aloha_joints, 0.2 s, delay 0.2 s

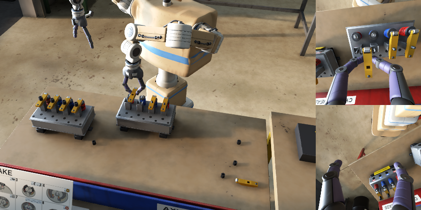R joints 143 43 -116 119 -83 37 69, 325 -307 298, 0 0 -100, 0 100 0, 126, tips 0 -74 146, 0 74 147. L joints 122 10 -107 105 -71 26 124, 352 112 214, 0 1 -100, -49 87 1, 13, tips 0 14 145, 0 -16 146. Torso joints 505. Base. Camera 1050 946 1142, -52 -51 -68, -70 71 1
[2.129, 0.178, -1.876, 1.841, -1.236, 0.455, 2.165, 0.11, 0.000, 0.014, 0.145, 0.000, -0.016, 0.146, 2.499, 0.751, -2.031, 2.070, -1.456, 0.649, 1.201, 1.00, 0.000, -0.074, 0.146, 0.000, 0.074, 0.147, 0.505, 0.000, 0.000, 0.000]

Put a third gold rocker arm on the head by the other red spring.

[2.090, 0.048, -1.881, 1.747, -1.195, 0.436, 2.265, 0.00, 0.000, -0.007, 0.134, 0.000, 0.018, 0.128, 2.497, 0.751, -2.030, 2.070, -1.455, 0.648, 1.204, 1.00, 0.000, -0.074, 0.146, 0.000, 0.074, 0.147, 0.506, 0.000, 0.000, 0.000]
